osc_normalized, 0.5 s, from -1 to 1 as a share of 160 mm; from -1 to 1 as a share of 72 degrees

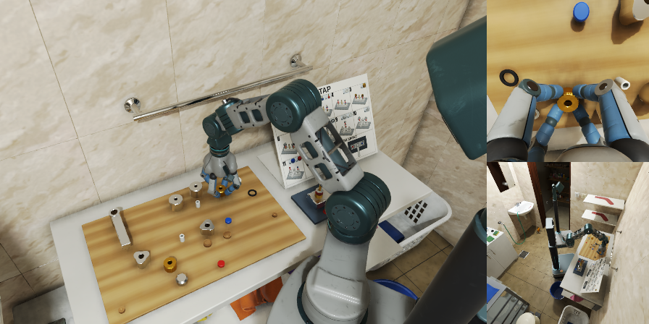R 509 -263 32, 0 0 -100, 100 6 0, 29, tips 0 -24 157, 24 0 157, 0 24 157, -24 0 157. Base. Camera 55 463 916, 34 -66 -67, -88 -47 2

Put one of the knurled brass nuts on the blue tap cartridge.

[-0.005, 0.000, 0.106, 0.000, 0.000, 0.000, 0.84, 0.000, -0.014, 0.006, 0.022, 0.000, 0.013, 0.000, 0.024, 0.014, -0.022, 0.000, 0.012, 0.000, 0.000, 0.000]
